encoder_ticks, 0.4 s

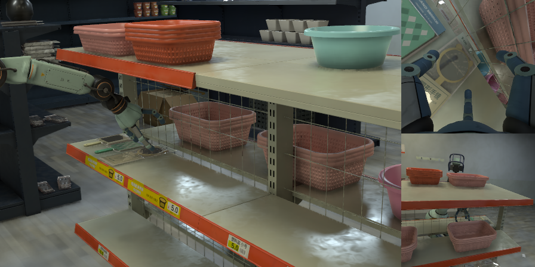R joints 44 12 89 13 29 58, 491 -439 64, 47 -47 -75, -38 -87 30, 116, tips 0 -67 147, 56 33 147, -57 33 147. Torso joints 65. Camera -1201 -925 534, 95 17 -26, 17 -98 -4
2554,2179,3060,2198,2374,2712,116,0,-67,147,56,33,147,-57,33,147,65

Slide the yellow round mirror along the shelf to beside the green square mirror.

2598,2038,3224,2275,2369,2614,118,0,-68,147,58,33,147,-58,33,146,65
